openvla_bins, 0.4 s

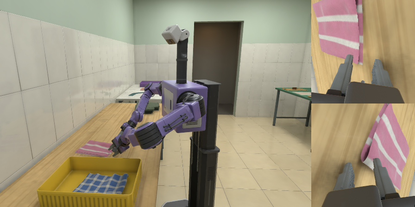R -247 259 1383, -55 79 -29, -57 -60 -56, 36. L -261 293 1219, -58 58 57, 60 78 -18, 35. Base. Camera 616, -1 -97 -24

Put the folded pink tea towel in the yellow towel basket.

127 129 127 130 122 133 96 128 129 130 127 129 134 96 128 128 128
